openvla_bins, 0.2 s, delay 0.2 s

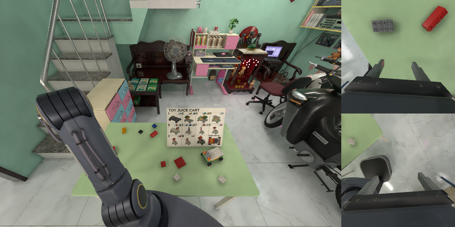R 504 384 307, 0 73 68, 87 34 -36, 110. L -355 321 690, 0 74 67, 44 -61 66, 77. Base. Camera 1506, 0 -74 -68

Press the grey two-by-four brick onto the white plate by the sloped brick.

128 128 128 128 128 128 255 98 136 132 128 122 120 179 128 128 128
